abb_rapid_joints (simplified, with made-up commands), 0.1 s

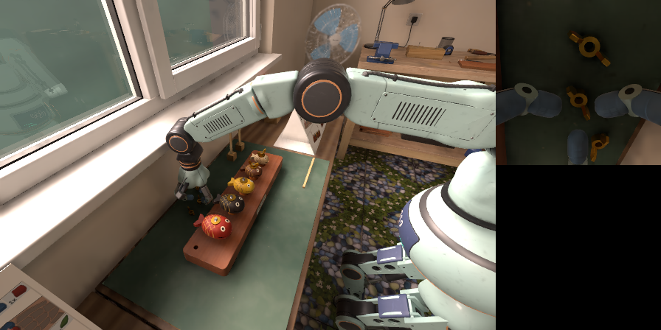R joints -9 68 44 -6 58 32, 656 99 35, 3 -6 -100, 94 -33 5, 31, tips 0 -24 132, 20 12 132, -21 12 132. Torso joints 254. Base. Camera 297 513 592, 31 -72 -63, -92 -39 -1
MoveAbsJ [-9.5,67.5,44.3,-6.0,58.4,31.5], v10, fine, tool0;
g_MoveTo 31.2;
Set_thumb [0.0,-23.7,132.5];
Set_index [20.3,11.8,132.3];
Set_middle [-20.8,11.5,132.4];
Set_torso [253.8];
Set_base [0.0,0.0,0.0];

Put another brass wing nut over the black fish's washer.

MoveAbsJ [-9.3,69.7,43.1,-5.6,57.0,31.6], v150, fine, tool0;
Set_thumb [0.0,-23.8,132.5];
Set_index [20.4,11.8,132.3];
Set_middle [-20.8,11.1,131.7];
